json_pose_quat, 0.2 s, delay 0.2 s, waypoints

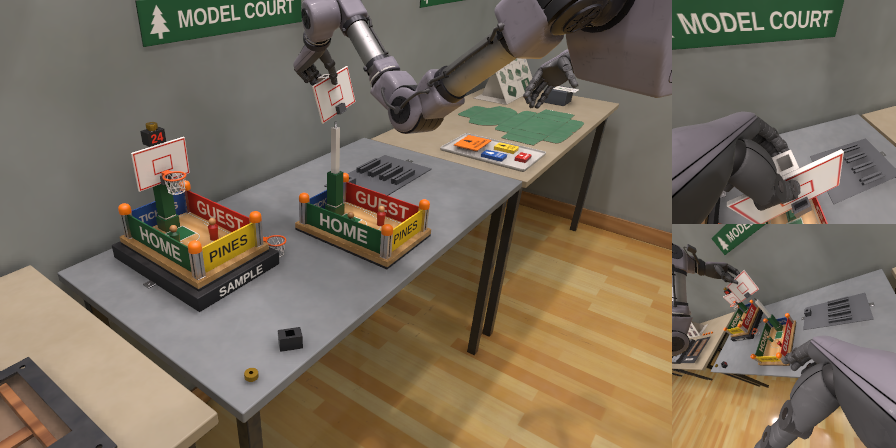R 349 -213 410, -57 67 -48, 82 38 -43, 96, tips 15 -12 123, 26 105 124, 5 106 125, -16 106 122, -40 102 103. L 668 272 424, 4 -53 -85, -92 -34 18, 30, tips 15 -24 125, 22 -69 126, 5 -69 125, -12 -43 56, -28 -40 51. Base. Camera -505 947 753, 75 -45 -49, -51 -86 1
{"right": {"position": [0.349, -0.213, 0.410], "rotation": [0.500, -0.548, -0.664, -0.091], "gripper": 0.096, "thumb": [0.015, -0.012, 0.123], "index": [0.026, 0.105, 0.124], "middle": [0.005, 0.106, 0.125], "ring": [-0.016, 0.106, 0.122], "little": [-0.040, 0.102, 0.103]}, "left": {"position": [0.668, 0.272, 0.424], "rotation": [0.221, 0.801, -0.530, 0.168], "gripper": 0.030, "thumb": [0.015, -0.024, 0.125], "index": [0.022, -0.069, 0.126], "middle": [0.005, -0.069, 0.125], "ring": [-0.012, -0.043, 0.056], "little": [-0.028, -0.040, 0.051]}, "base": [0.000, 0.000, 0.000]}

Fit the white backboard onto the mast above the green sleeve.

{"right": {"position": [0.349, -0.212, 0.410], "rotation": [0.499, -0.547, -0.666, -0.090]}, "left": {"position": [0.668, 0.273, 0.395], "rotation": [0.221, 0.803, -0.528, 0.166], "gripper": 0.016, "thumb": [0.017, -0.041, 0.120], "index": [0.021, -0.059, 0.123], "middle": [0.005, -0.061, 0.123], "ring": [-0.012, -0.042, 0.056], "little": [-0.027, -0.040, 0.051]}, "base": [0.000, 0.001, -0.001]}
